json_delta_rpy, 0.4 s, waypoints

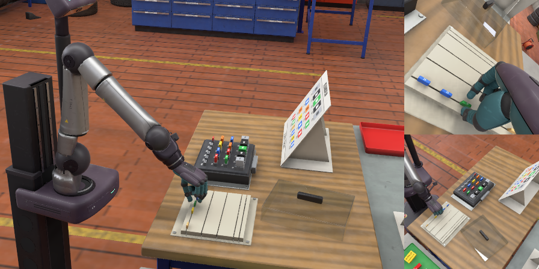R 492 38 38, 3 1 -100, 98 19 3, 6, tips 15 31 124, 15 62 125, 7 44 74, -10 40 66, -21 39 60. Base. Camera 1057 -1339 935, -34 85 -41, 92 38 3

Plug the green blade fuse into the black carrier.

{"arm": {"position": {"x": 0.7, "y": -2.8, "z": -9.1}, "rotation": {"roll": -0.2, "pitch": -0.2, "yaw": 0.0}, "thumb": {"thumb_x": 0.0, "thumb_y": 0.3, "thumb_z": 0.1}, "index": {"index_x": -0.1, "index_y": 0.5, "index_z": -0.5}, "middle": {"middle_x": -0.1, "middle_y": -0.5, "middle_z": -0.4}, "ring": {"ring_x": 0.0, "ring_y": 0.0, "ring_z": -0.1}, "little": {"little_x": 0.2, "little_y": 0.0, "little_z": 0.0}}}
